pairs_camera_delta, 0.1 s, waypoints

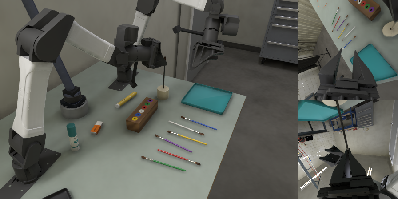R 57 -139 968, 82 -12 56, -55 -46 70, 4. L 159 -124 911, -21 97 -15, -10 13 99, 36. Camera 567, 1 -84 -55

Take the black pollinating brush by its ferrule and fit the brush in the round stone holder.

R: position x=-1 y=+1 z=+0 rotation rx=-0.2 ry=+0.1 rz=-0.6 grip=-4 | L: position x=+0 y=+0 z=+0 rotation rx=+0.7 ry=+0.2 rz=+0.0
